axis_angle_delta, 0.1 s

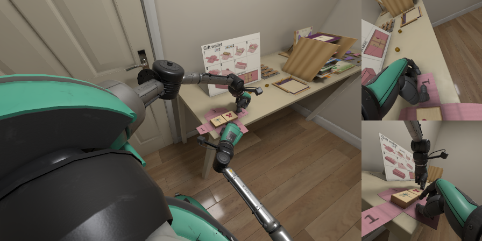R 497 184 22, 61 43 -67, 76 -9 64, 4, tips 15 34 124, 16 62 125, 6 44 75, -9 40 66, -22 39 60. L 672 180 7, -14 -18 -97, -99 11 12, 19, tips 17 -24 106, 16 -72 109, 6 -44 74, -10 -40 66, -22 -39 60. Base. Head 45 45. Camera 102 57 514, 43 50 -75, 70 -71 -7

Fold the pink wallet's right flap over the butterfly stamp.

right position: 0.0 0.0 -0.4; rotation: -0.67 0.74 0.01 0.3; gripper: 1.7; thumb: -0.3 -1.3 0.2; index: 0.0 0.1 0.0; middle: 0.0 0.0 0.0; ring: 0.0 0.0 0.0; little: 0.0 0.0 0.0
left position: -0.5 0.2 1.0; rotation: -0.34 0.91 0.25 0.1; gripper: 1.7; thumb: 0.0 -0.1 0.0; index: 0.0 0.3 0.0; middle: 0.0 0.0 0.0; ring: 0.0 0.0 0.0; little: 0.0 0.0 0.0
base: 0.0 0.0 0.0
head: -0.1 0.0
